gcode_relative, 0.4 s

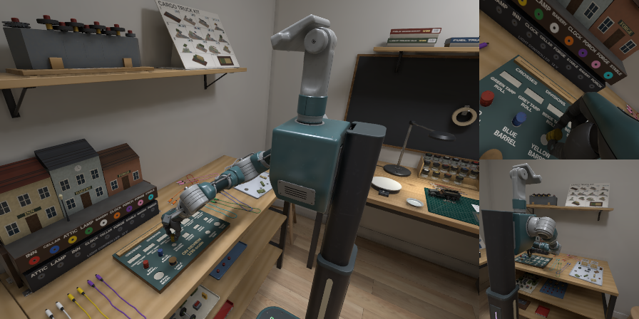R 441 193 61, 0 0 -100, 100 -1 0, 5, tips 15 32 124, 16 60 126, 7 44 64, -10 43 57, -21 41 52. Base. Camera -118 651 680, 48 -78 -40, -85 -53 2

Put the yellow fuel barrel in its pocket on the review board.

G91 G1 X-0.3 Y-0.2 Z-4.9 A0.0 B0.0 C0.0 S0.0
